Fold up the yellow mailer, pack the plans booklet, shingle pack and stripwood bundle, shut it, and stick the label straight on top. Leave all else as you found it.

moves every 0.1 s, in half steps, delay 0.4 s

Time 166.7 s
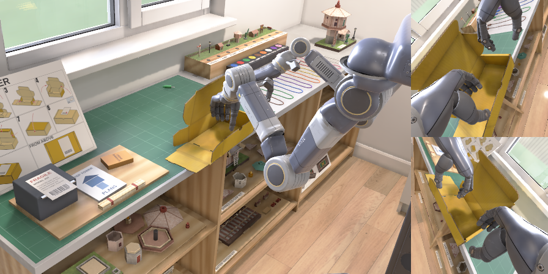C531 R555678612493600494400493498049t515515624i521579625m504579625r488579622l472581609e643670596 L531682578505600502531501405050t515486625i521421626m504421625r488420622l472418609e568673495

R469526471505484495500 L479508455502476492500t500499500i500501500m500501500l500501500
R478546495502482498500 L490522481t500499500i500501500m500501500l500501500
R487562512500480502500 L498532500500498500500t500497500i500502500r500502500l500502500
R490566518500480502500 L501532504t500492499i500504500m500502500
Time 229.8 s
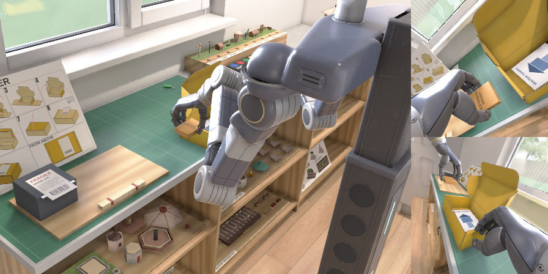C531 R548689626469587461409461486015t515532624i521562625m504562625r488563622l473565609e605671582 L507678569493600505578508439050t515487625i521423625m504423626r488422621l472426609e519673487

L550508592e517456575
Ri500495499 L541512588e523456566
L528518581500500498500e523460556
L501534566499500496500e513472535
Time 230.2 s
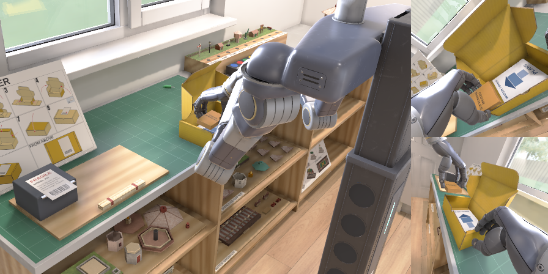C531 R548689626469587461409461486015t515532624i521562625m504562625r488563622l473565609e605671582 L522679587491599505581511442050t515487625i521422625m504423626r488422621l472426609e520666504

L476550546497500493500
L472564525497500493500
Ri498494499 L484572509498502491500
L492562500496502491500
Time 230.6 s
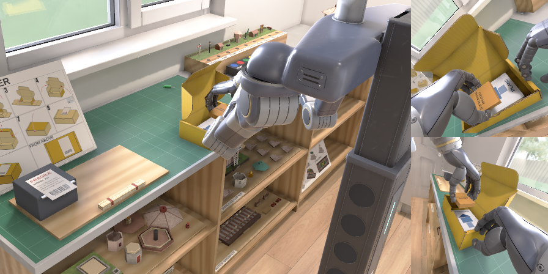C531 R549689627469586461409461486016t515532624i522563625m504562625r488563622l473565609e605671582 L527685606493600504581508442049t515487625i521422625m504423626r488422621l472426609e525657516

L494542499495500493500t500489499i500505500m500504499
L498522500t500496500i500502500m500501500r500501500
Lt500501500i500499500m500499500r500499500l500499500
Lt500502500i500498500m500498500r500498500l500497500
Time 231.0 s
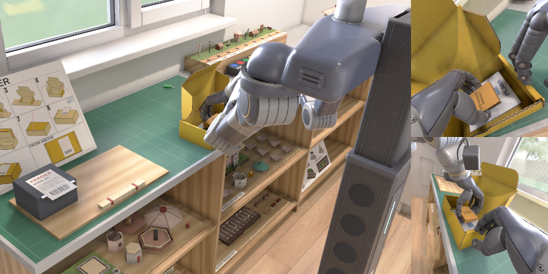C531 R549689627469587461409461486015t515532624i521562626m504562625r488563622l473565609e605671582 L524697608498600501581502441049t515487625i521422625m504423626r488422621l472426609e525657516

Lt500503500i500497500m500496500r500496500l500496500
L498500500t500504500i500496500m500496500r500495500l500495500
Lt500506500i500493500m500492500r500492500l500487500
Lt500503500l500488500
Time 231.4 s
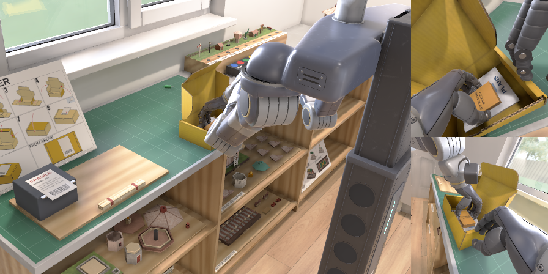C531 R549689627469586461409461486015t515532624i521562626m504562625r488563622l473565609e605671582 L524700608500600500581500441053t515489625i521421625m504421626r488422621l472425609e526657516

Ri499493498
Lr500498500
hold
hold
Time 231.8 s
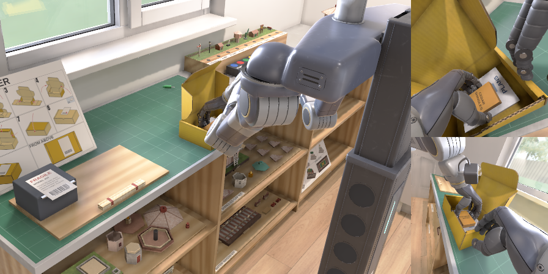C531 R549689627469586461409461486015t515532624i521562626m504562625r488563622l473565609e605671582 L524700608500600500581500441065t515494625i521414626m504414626r487414621l472412610e525657516

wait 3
L498500498
hold
hold
Ri500493498
L500496498t500499500i500501500m500501500r500501500
L505474495t500497500i500502500
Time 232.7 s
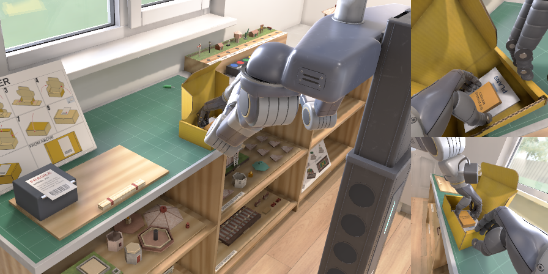C531 R548689627469586461409461486015t515532624i521562625m504562625r488563622l473565609e605671582 L523700608499600500581500441066t515494625i521413626m504412626r487412621l472411609e525657516

L508454491502500502500t500498500i500503500m500503500r500504500l500501500
L510448490505500507500t500497500i500504500m500505500r500505500l500503500
Ri498493498 L511454488508500510500t499497500i500505500m500505500r500505500l500506500
L509456486510500512500i500505500m500505500r500505500l500504499
L508456481508500512500t500493500i500505500m500505500r500505500l500505498
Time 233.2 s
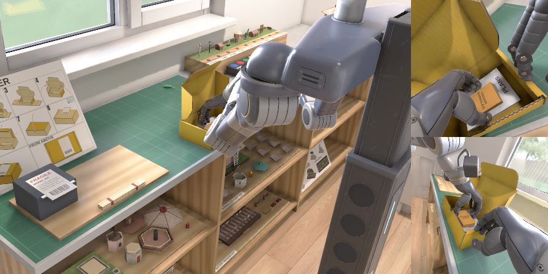C531 R548689627469586461409461486015t515532624i522562625m504562625r488563622l473565609e605671582 L525693607498600501581502441062t516492625i521415626m504414626r487414621l473413610e525657516

L507456467506500509500t500492500i500505500m500506500r500505500l500500499
L503458447505500507500t500496500i500504500r500504500l500503500
L496466423t500496500e482526461
L489474408498500498500t500497499i500503499m500502499
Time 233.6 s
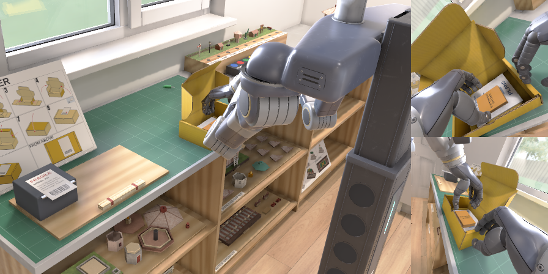C531 R548689626469586461409461486015t515532624i521562625m504562625r488563622l473565609e605671582 L527683604489599508580513442051t515487625i521421626m504421626r487421621l473420609e525659514

L473484402495500495500t500498500i500501500m500501500
L461490404493500494500t500499500
L449496410493500494500
Ri499492499 L440500414495500495500
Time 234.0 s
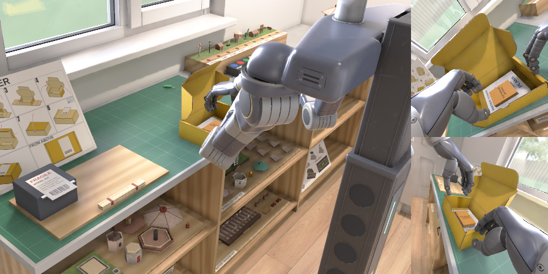C531 R548689626469586461409461486015t515532624i521562625m504562625r488563622l473565609e605671582 L526676589488599510580515442043t515482625i521425625m504424626r488424622l473422609e521665505

L434502417495502495500
L433504421495502495500
Ri500493498 L432506423
L430506424496500497500
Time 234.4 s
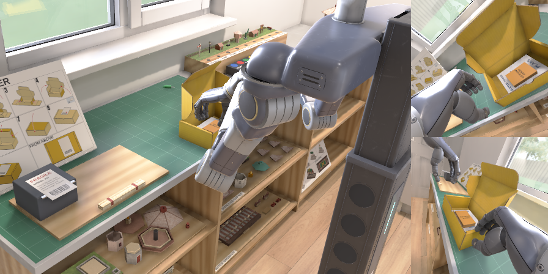C531 R548689626469586461409461486015t515532624i521562626m504562625r488563622l473565609e605671582 L514675566493600506580509441041t515481625i521425626m504425626r488424622l473423610e520673490

L428506426496500497500
L428508426496502497500
L428508426
Ri499493497 L427508428498500500500
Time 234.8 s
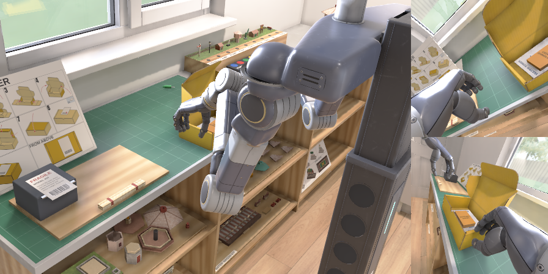C531 R548689627468586461409461486015t515532624i521562626m504562625r488563622l473565609e605671582 L498676549496600503580505440041t515481625i521425626m504425626r488424622l473423610e525678474

L427508428498500500500
L427508428498502498500
L427508428498502498500
Ri498493498 L425508427498502500500
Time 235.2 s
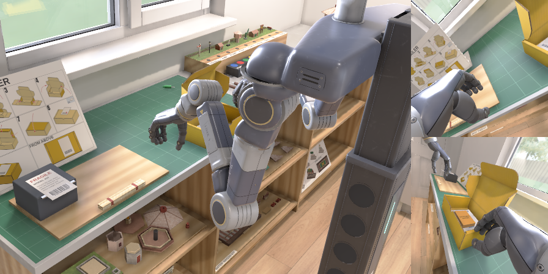C531 R548689627469587461409461486015t515532624i522562625m504562625r488563622l473565609e605671582 L482678532498600502580503440041t515481625i521425626m504425626r488424622l473423610e532680466

L427508428496502499500
Ri498493499 L432508433e471496494
Ri499493499 L460504459
L488500487500500500500
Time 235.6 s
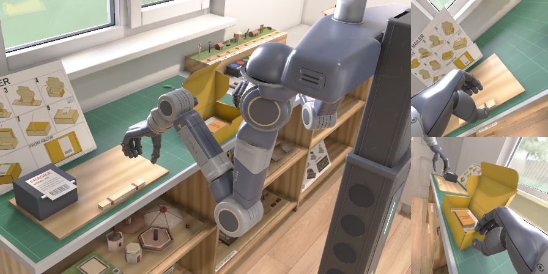C531 R548689627469587461409461486015t515532624i521562625m504562625r488563622l473565609e605671582 L467680518499600501579502439041t515481625i521425626m504425626r488424622l473423610e533680465

hold
hold
Ri500494498
hold
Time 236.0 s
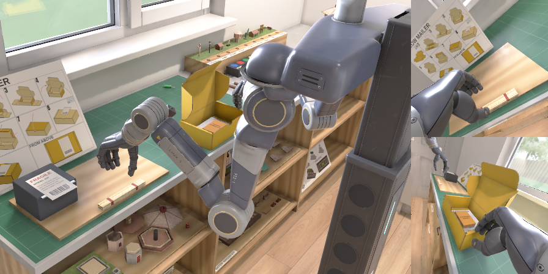C531 R548689626469587461409461486015t515532624i520561625m504562625r488563622l473565609e605671582 L458681508500600500578500438041t515481625i521425626m504425626r488424622l473423610e529679464

L502500502
Ri499494499
Ri499494499 L502500502
hold
hold
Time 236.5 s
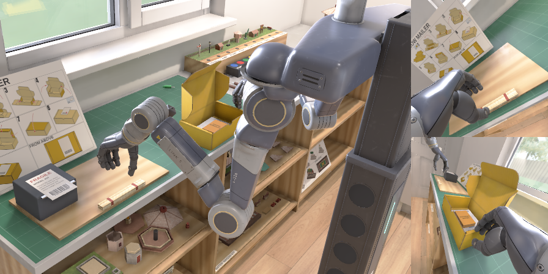C531 R548689627469587461409461486015t515532624i521562625m504562625r488563622l473565609e605671582 L458681508500600500579500438041t515481625i521425626m504425626r488424622l473423610e529679464

hold
L500530500
L498562502
L498572502
L500568500
L502556500
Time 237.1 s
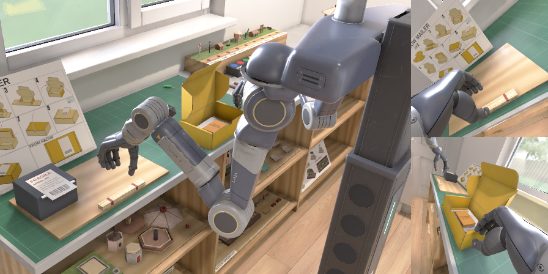C531 R548689627469587461409461486015t515532624i521562625m504562625r488563622l473565609e605671582 L458682509499600500578501438041t515481625i521425626m504425626r488424622l473423610e531680463

L502540500
L500522500
hold
Lm500499500
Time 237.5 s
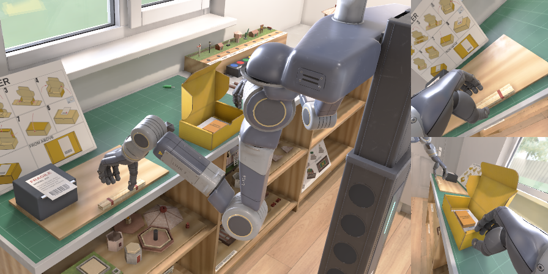C531 R548689627469587461409461486015t515532624i521562625m504562625r488563622l473565609e605671582 L458698509500600500578500438041t515481625i521425626m504425626r488424622l473423610e540680463

Lt500495500i500505500m500504500r500504500l500502500
Lm500505500r500505500l500503500
Lt500494500i500506500m500505500r500505500l500503500
Lt500495500i500506500m500505500r500505500l500503500
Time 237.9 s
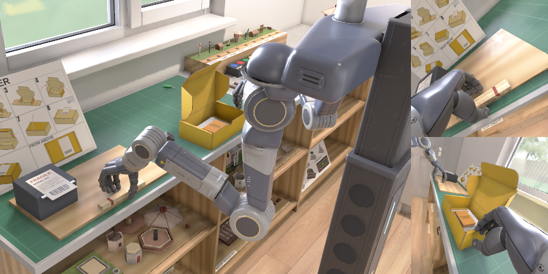C531 R548689627469587461409461486015t515532624i521562626m504562625r488563622l473565609e605671582 L457701509500600500578501438041t515481625i521425625m504425625r488424622l473423610e541680463

Lt500495500i500506500m500505500r500505500l500504500
Lt500495500i500507500m500505500r500505500
Lt500495500i500507500m500505500r500505500l500504500
Lt500495500i500508500m500505500r500505500l500505500
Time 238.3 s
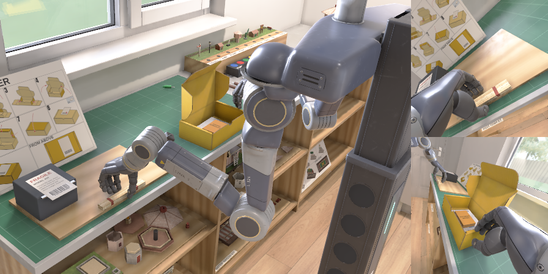C531 R548689627469587461409461486015t515532624i521562626m504562625r488563622l473565609e605671582 L457701509499600501579501438028t515475625i521430626m504432625r488430622l473426610e541680463

Lt500495500i500508499m500505500r500505500
Lt500500499i500509499m500501500r500505500l500505500
Lt500496499i499505499m500501499r500508500l500508500
Lt500491497i499506498m500502499l500510500
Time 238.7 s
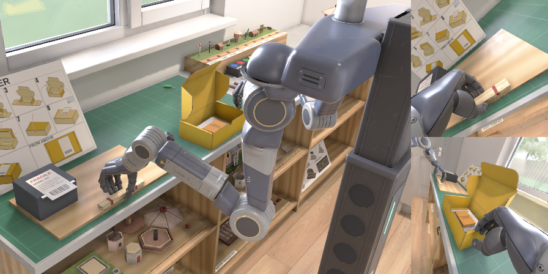C531 R548689627469587461409461486015t515532624i521562626m504562625r488563622l473565609e605671582 L457701509499600501579501438018t515470625i521436627m504437626r488437622l473432610e541680463

Lt501484496i499507498m500503499r500501500
Lt501482495i500508497m500503499r500502499
Lt501484495
Lt501485496
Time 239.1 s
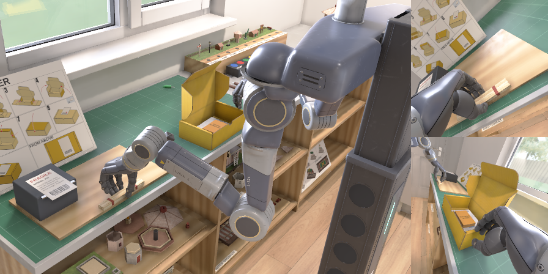C531 R548689627469587461409461486015t515532624i521562626m504562625r488563622l473565609e605671582 L457701509499600501579501438017t515471625i521439626m504439625r487442622l472440610e541680463

Ri499494498
hold
hold
hold
L504474501
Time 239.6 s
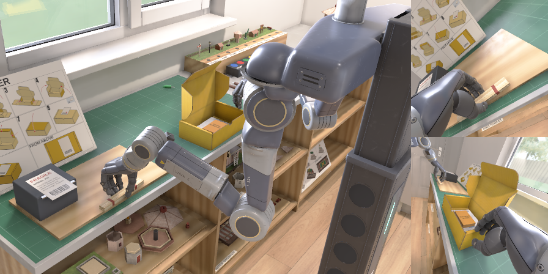C531 R548689627469587461409461486015t515532624i521562625m504562625r488563622l473565609e605671582 L457701509499600500579501438015t516469625i521439626m504439625r487441622l473444610e541680463

L506446501
L511426506
L521420515
L533428527t499486496m500503499r501503499
L540444543
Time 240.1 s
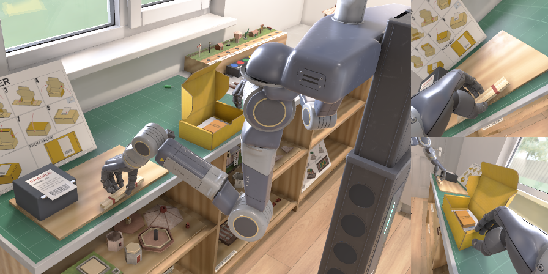C531 R548689626469587461409461486015t515532624i521562625m504562625r488563622l473565609e605671582 L458695509500600500579500438015t516469625i521439626m504439625r487441622l473444610e539680463

L550468564500498500500
L557488579502498502500
L560496586
Ri500494499 L561498588502498502500
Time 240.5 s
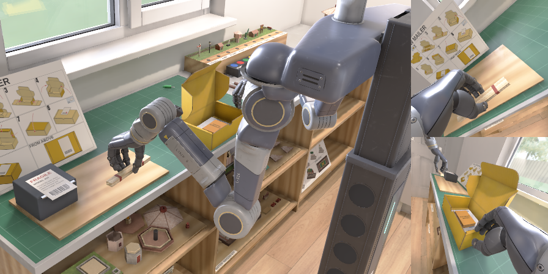C531 R548689626469587461409461486015t515532624i521562625m504562625r488563622l473565609e605671582 L464680515500600500579501438015t516469625i521439626m504439625r487441622l473444610e531680464

L561498588504498503500
L561498588
Ri499493499 L562498586502498502500
L564498583504498503500e465486542
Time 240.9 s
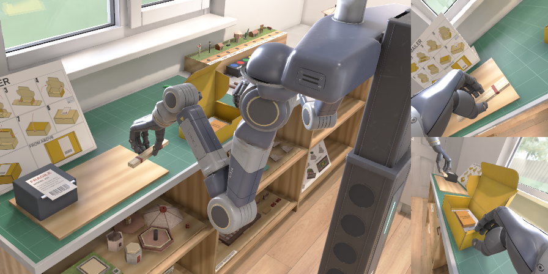C531 R548689626469587461409461486015t515532624i521562625m504562625r488563622l473565609e605671582 L477678533498600501580502439015t516469625i521439626m504439625r487441622l473444610e528679467

L569498580
L572500576504498503500
Ri498493498 L577500573504498503500
L579500570504498503500
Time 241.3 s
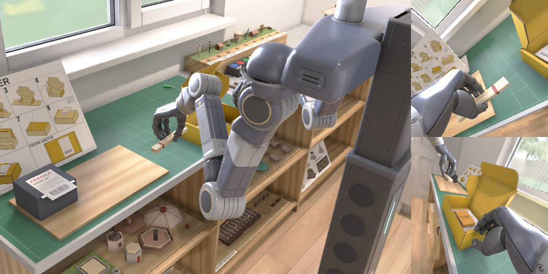C531 R548689627469587461409461486015t515532624i522562626m504562625r488563622l473565609e605671582 L491678553496600503580505440015t516469625i521439626m504439625r487441622l473444610e521677475

L577500571504500503500
L574502577504500503500
L564504583
L555506589
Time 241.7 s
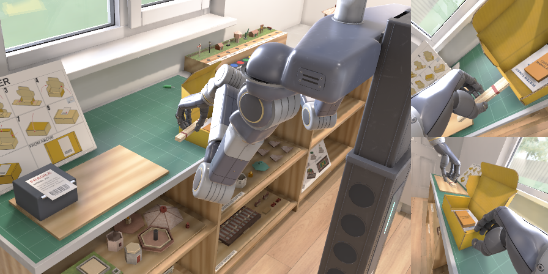C531 R548689627469587461409461486015t515532624i521562626m504562625r488563622l473565609e605671582 L508678570493600505581508442015t516469625i521439626m504439625r487441622l473444610e518673488

L548508592t499486496i499508498r500504498
L542512591
L519522575
Ri500493498 L496534558498500498500
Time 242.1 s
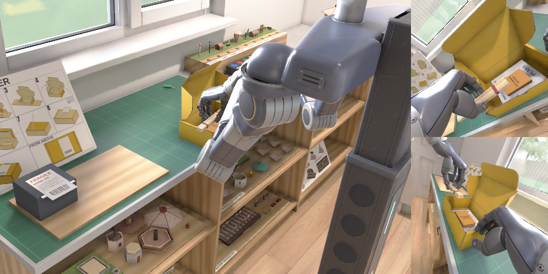C531 R548689626469587461409461486015t515532624i521562626m504562625r488563622l473565609e605671582 L522679588492599506581510442015t516469625i521439626m504439625r487441622l473444610e521665505

L480552539495500493500
Ri500493497 L473564523496502491500e493494503
Ri499493497 L478558510496502491500
L489542502496500491500t499490497i500506498m500502499r501502499
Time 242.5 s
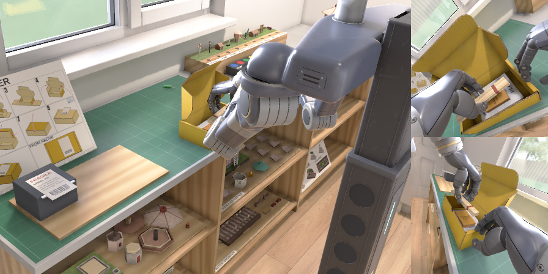C531 R549689627469586461409461486015t515532624i521562626m504562625r488563622l473565609e605671582 L527684605492600505581509442015t516469625i521438626m504439625r487442622l473444610e525657516

L498522498t499496499i500502499m500501499r500501500
L500506498498500500500t500501500i500499500m500499500r500499500l500499500
Lt500502500i500498500m500498500r500498500l500497500
Ri499493499 Lt500503500i500496500m500496500r500496500l500496500
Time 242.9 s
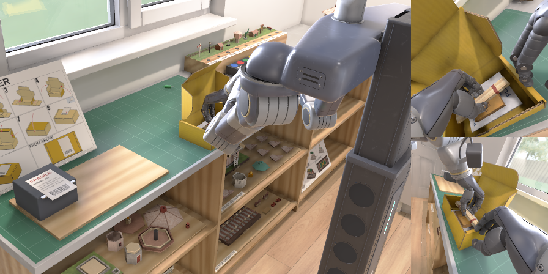C531 R548689627469587461409461486015t515532624i521562625m504562625r488563622l473565609e605671582 L524696609499600501581501442015t516469625i521438626m504439625r487442622l473444610e525656517

Ri499492499 Lt500504500i500495500m500495500r500496500l500495500
Lt500509499i500487499m500490500r500488500l499486500
Lt500507499i500488499l499487500
Lt499504500i500490499l500489500
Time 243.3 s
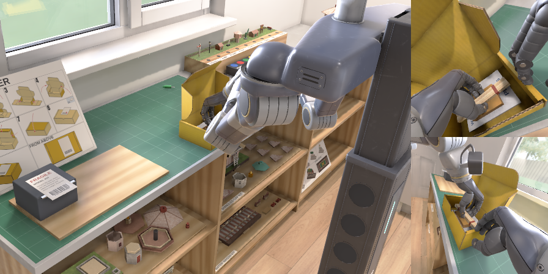C531 R548689627469587461409461486015t515532624i521562625m504562625r488563622l473565609e605671582 L524696609499600500581500442020t516472625i521437626m504437625r487440622l473441610e525656517

Ri498492498 Li500499500
Lt500499500i500503500
Lt500499500
Ri499492498 Li500503500
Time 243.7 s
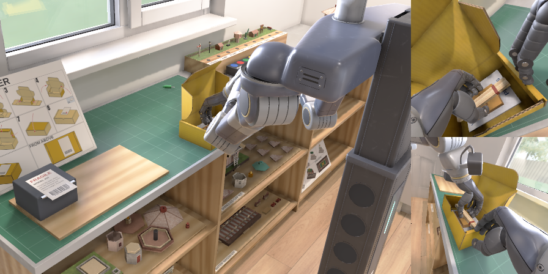C531 R548689627469586461409461486015t515532624i521562626m504562625r488563622l473565609e605671582 L524696608499600500581500442038t515480624i521424625m504428625r487428622l472427610e525656517

hold
hold
hold
hold
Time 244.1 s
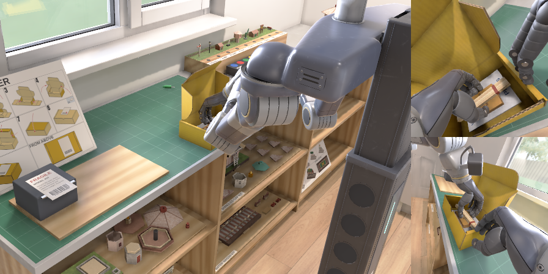C531 R548689626469586461409461486015t515532624i520562626m504562625r488563622l473565609e605671582 L524696608499600500581500442036t515479625i521428625m504428625r487428622l472425610e525656517

L498500498
Ri500492497
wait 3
Ri499492498
R501514496 L500496498
R501506496 L503474495502500502500
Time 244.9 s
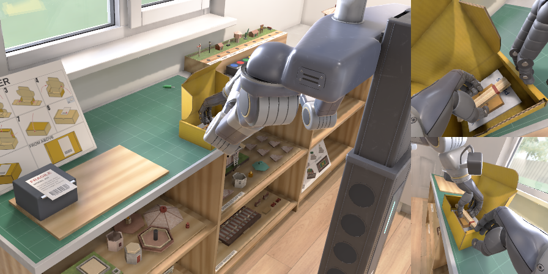C531 R548689627469586461409461486015t515532624i521562625m504562625r488563622l473565609e605671582 L523696608499600500581500442036t515479625i521428625m504428625r487428622l472425610e525656517

R501498496 L509450488505500505500
R503488496i499492498 L515434479512500513500
R507480497501502496500t500499500i499498499m500501500r500501500l499501500 L518432465514500519500
R513478499503506496500i500506502 L512442443511500515500
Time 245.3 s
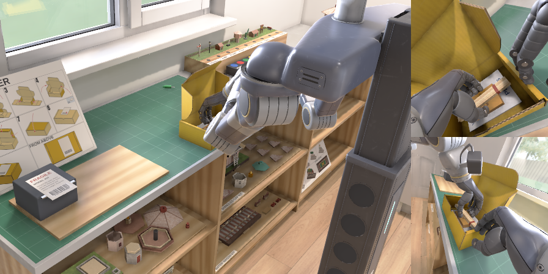C531 R548689627469587461409461486015t515532624i521562625m504562625r488563622l473565609e605671582 L524694608499600500581501442036t515479625i521428625m504428625r487428622l472425610e525656517

R516480501505510497500t500497500i501510502m500503500r500503500l500502500 L503460425505500507500
R520482504505512495500m500502500r500502500 L489474414500502502500
R521484506506512493500t500497500i501506500m500503500r500503500l500503500 L478480410498504498500e477534442
R522484505506512493500i500503500 L459486414501508496500
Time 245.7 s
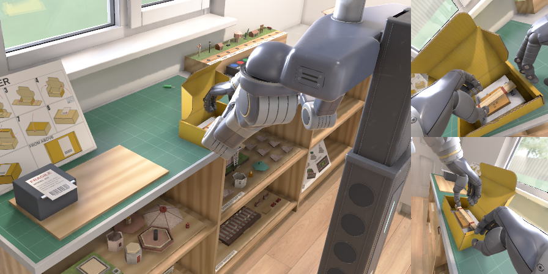C531 R550686627470588462408463488014t515531624i520557624m504563625r488563622l472566609e605671582 L526680601488599509580515442036t515479625i521428625m504428625r487428622l472425610e523660512

R522484505505512495500t500497500i500503500m500503500r500503500l500503500 L441492420503514495500i500499500r500499500
R522484505505512495500 L429496428505518495500
R522484505506512493500t500497500i500503500m500503500r500503500l500503500 L424498433507520497500
R523484505506512493500l500502500 L423498437507520497500
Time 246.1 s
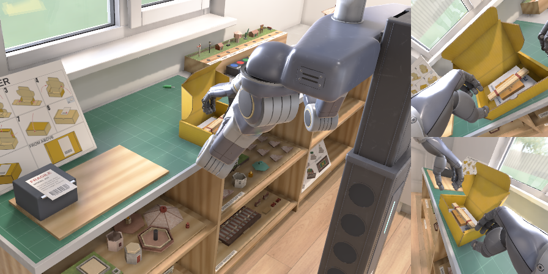C531 R555682629471591469405468496023t515528624i521566625m504566625r488567622l473569609e607672580 L520675580490599511577515438036t515479625i521428625m504428625r487428622l472425610e519668499

R523484507505512495500t500497500i500503500m500503500r500502500l500503500 L423498437507518497500t500501500l500499499
R521486506505512495500 L423498437507520497500
R522486505505514495500t500497500i500502500m500502500r500503500l500502500 L421498437507520497500l500499500
R522484505507514495500r500502500 L421498437507520497500
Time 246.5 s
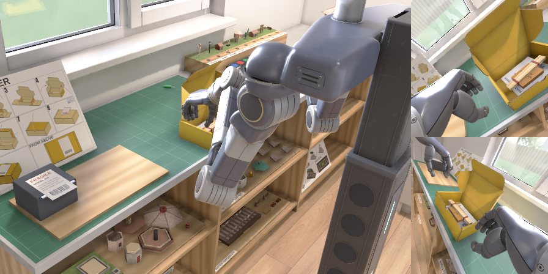C531 R559679630473593475404472503028t515525624i521569625m504569625r488569622l473571609e608673579 L505675567494598517569516429036t515479625i521427625m504428625r487427622l472425610e521676478

R522484505506512493500t501497500i500503500m500502500r500503500l500503500 L421498437507520497500m500499500
R522484505506510493500m500502500 L423498437507520497500
R521486506505510495500 L429498440507518497500
R514490503503508496500t500499500 L457498462504512499500
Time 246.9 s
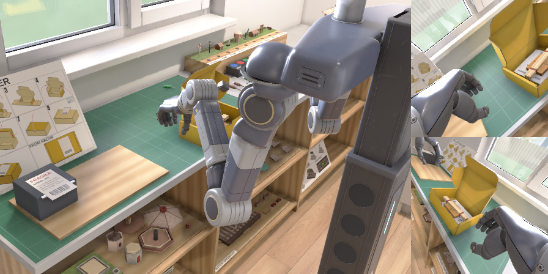C531 R564676633474595482404476512034t514522624i521571625m504571625r488572622l473574609e609673578 L488674554500597522558518421037t515480625i521427625m504428625r487427622l472424609e528679467

hold
hold
hold
hold
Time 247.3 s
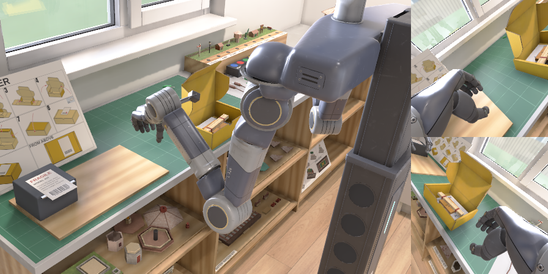C531 R568674634477596487404479518038t515521624i521574625m504573625r488574622l473576609e610673578 L474674543505596527548521415038t515480625i521427625m504427625r487427622l472424609e526679465

hold
hold
hold
L503500496 B498497500
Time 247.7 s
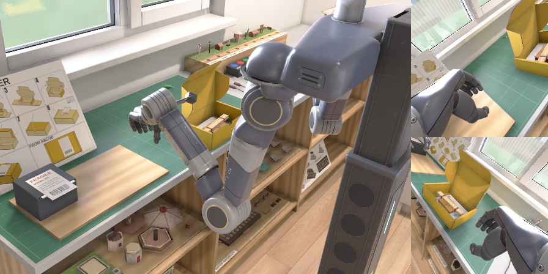C531 R568674634477596487404479518038t515520624i521574625m504573625r488574622l473576609e610673578 L474674543505596526548521415038t515480625i521427625m504427625r487427622l472424609e526679465

B492488500
B484475500
B478463500
L511494504 B473455500
B471453500
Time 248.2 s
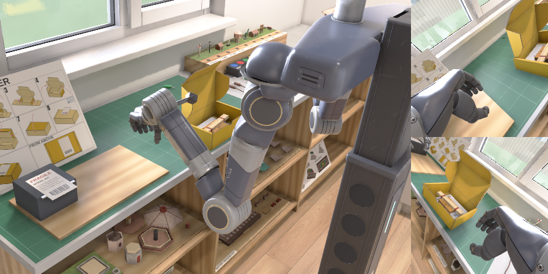C531 R571673635478597487404480518038t515520624i521574625m504573625r488574622l473576609e612673578 L477674543505596527548521415038t515480625i521427625m504427625r487427622l472424609e529679466

B472455500
B476461500
B482471501
B490483501
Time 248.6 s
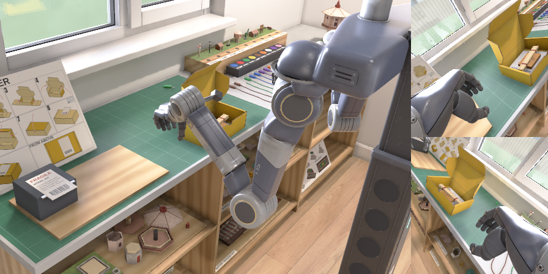C531 R592674643477596486404479518038t515520624i521574625m504573625r488574622l473576609e633673586 L498674551505596526548521415038t515480625i521427625m504427625r487427622l472424609e549679473

hold
hold
hold
hold
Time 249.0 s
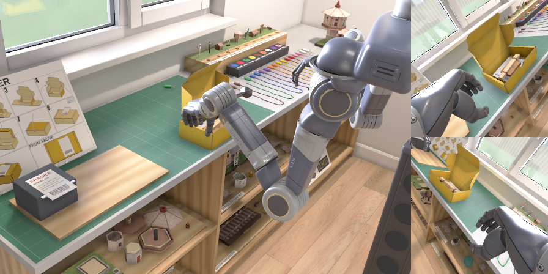C531 R606674648476596486404479518038t515520624i521574625m504573625r488574622l473576609e647673591 L513673556504596526548521415038t515480625i521427625m504427625r487427622l472424609e564679479

hold
hold
hold
hold
